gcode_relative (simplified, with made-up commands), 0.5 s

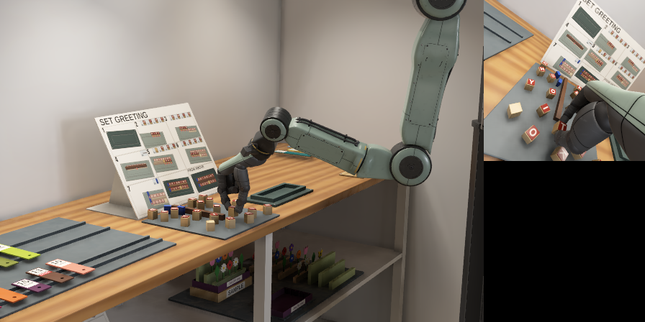R 555 -125 901, 0 0 -100, 71 -70 0, 5, tips 19 39 149, 21 74 149, 8 52 81, -14 49 72. Base. Camera 586 1801 1419, -3 -98 -20, -100 2 1

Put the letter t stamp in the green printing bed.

G91 G1 X-24.4 Y-53.6 Z26.7 A0.0 B-0.1 C0.8 S0.0
M100 (middle) 0.0 0.6 -1.5
M100 (ring) 0.0 0.8 -2.5
